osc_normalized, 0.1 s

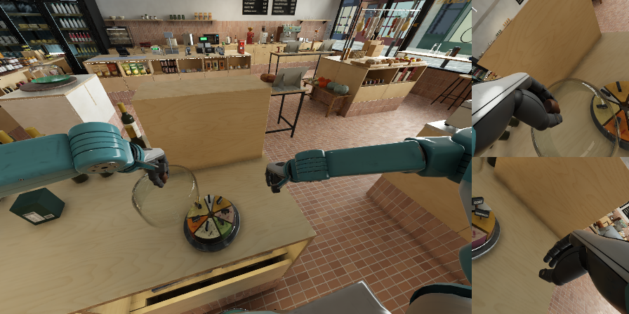R 423 -247 151, 0 0 -100, 100 1 0, 15, tips 15 32 124, 21 62 126, 4 61 125. L 473 102 245, 0 0 -100, -98 20 0, 17, tips 15 -28 124, 21 -61 126, 4 -59 125. Base. Camera 114 -23 600, 73 -21 -65, -27 -96 0

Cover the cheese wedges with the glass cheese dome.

[0.000, 0.000, 0.000, 0.000, 0.000, 0.000, 0.69, 0.000, 0.000, 0.000, 0.000, 0.000, 0.000, 0.000, 0.000, 0.000, -0.051, -0.119, 0.027, 0.000, 0.000, -0.054, 0.96, 0.000, 0.000, 0.000, 0.000, 0.000, 0.000, 0.000, 0.000, 0.000, 0.000, 0.000, 0.000]
